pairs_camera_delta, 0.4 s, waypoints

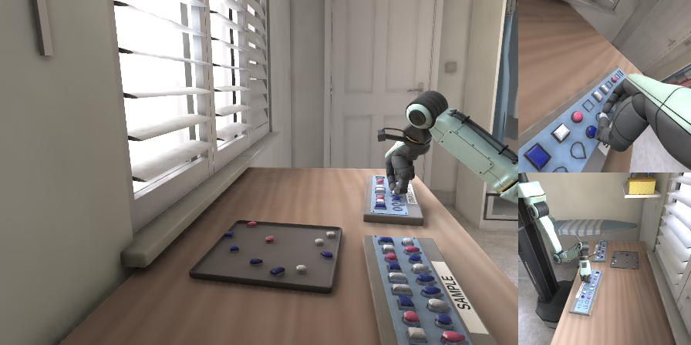R 373 55 1037, 3 97 22, 5 -22 97, 3, tips 22 38 129, 24 67 131, 8 53 81, -13 50 72. Base. Camera 333, -3 -97 -22

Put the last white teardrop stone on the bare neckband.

position x=+0 y=+8 z=+2 rotation rx=+0.2 ry=+2.9 rz=+0.6 grip=-3 thumb thumb_x=+0 thumb_y=+2 thumb_z=-1 index index_x=+0 index_y=-1 index_z=-1 middle middle_x=+0 middle_y=+0 middle_z=+0 ring ring_x=+0 ring_y=-1 ring_z=+1
